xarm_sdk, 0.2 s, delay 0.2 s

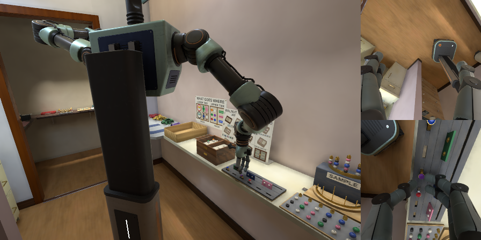R 248 -425 68, 4 -3 -100, 88 -48 5, 13, tips 0 -15 145, 12 15 147, -12 14 146. L 385 488 612, 0 0 -100, 0 -100 0, 126, tips 0 75 145, 12 -74 147, -12 -74 147. Base. Camera -590 -383 569, 91 31 -26, 31 -95 -5
right.set_servo_cartesian([247.6, -425.2, 68.4, 176.9, 0.5, 61.3])
right.set_gripper_position(84)
right.move_thumb(0.0, -15.2, 145.0)
right.move_index(11.5, 14.5, 147.2)
right.move_middle(-11.5, 14.3, 146.2)
left.set_servo_cartesian([384.7, 488.0, 612.1, 180.0, 0.1, 0.0])
left.set_gripper_position(850)
left.move_thumb(0.0, 75.1, 145.4)
left.move_index(11.5, -74.1, 146.5)
left.move_middle(-11.5, -74.1, 146.5)
base.move(0.0, 0.0, 0.0)

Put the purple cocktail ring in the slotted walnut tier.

right.set_servo_cartesian([247.6, -423.8, 64.6, 176.9, 0.5, 61.3])
right.set_gripper_position(85)
right.move_thumb(0.0, -15.7, 145.4)
right.move_index(11.5, 13.9, 147.1)
right.move_middle(-11.5, 14.5, 146.2)
left.set_servo_cartesian([384.8, 488.3, 612.0, 179.9, 0.1, 0.0])
base.move(0.1, 0.0, 0.0)
